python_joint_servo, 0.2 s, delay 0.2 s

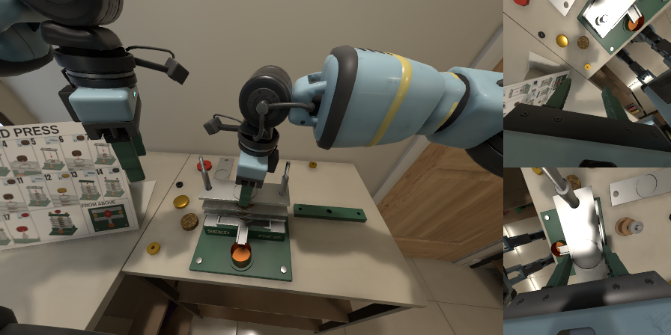R joints 134 13 -93 97 -73 79 -6, 447 42 160, 0 17 -99, 100 -1 0, 57. L joints 152 45 -94 112 121 -107 8, 398 217 271, -7 12 -99, -87 -49 0, 58. Torso joints 399. Base. Head 5 42. Camera 200 7 450, 74 7 -67, 9 -100 0
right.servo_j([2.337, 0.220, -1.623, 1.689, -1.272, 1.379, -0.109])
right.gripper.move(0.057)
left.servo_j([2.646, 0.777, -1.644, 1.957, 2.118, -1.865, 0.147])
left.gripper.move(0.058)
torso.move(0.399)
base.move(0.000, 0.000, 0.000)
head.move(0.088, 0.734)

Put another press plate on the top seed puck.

right.servo_j([2.333, 0.220, -1.650, 1.700, -1.280, 1.350, -0.106])
right.gripper.move(0.043)
